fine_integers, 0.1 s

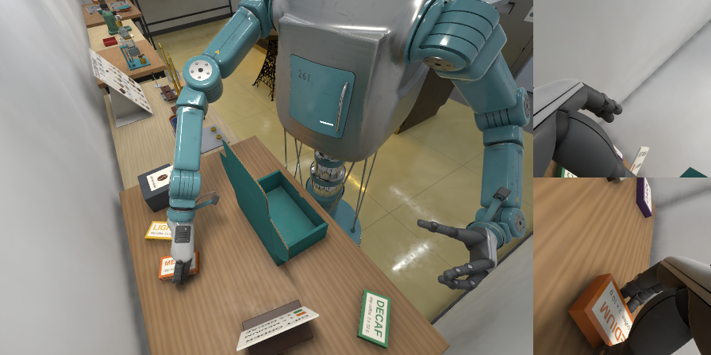R 652 -23 26, 37 -23 -90, 53 85 0, 59, tips 16 14 124, 21 94 127, 4 82 125. L 277 412 167, 62 -78 11, -76 -63 -14, 96, tips 15 12 123, 21 -106 124, 4 -106 125. Base. Camera 635 351 631, -43 -51 -74, -71 70 -7
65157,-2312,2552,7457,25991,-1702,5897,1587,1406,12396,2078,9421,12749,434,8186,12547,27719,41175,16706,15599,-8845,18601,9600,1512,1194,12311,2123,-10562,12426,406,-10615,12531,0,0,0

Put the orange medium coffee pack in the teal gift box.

64731,-2055,5134,7458,25997,-1704,4401,1566,2093,12348,2085,9432,12740,430,7467,12427,27713,41169,16714,15599,-8846,18602,9600,1512,1192,12311,2123,-10561,12426,406,-10614,12531,-17,-15,0
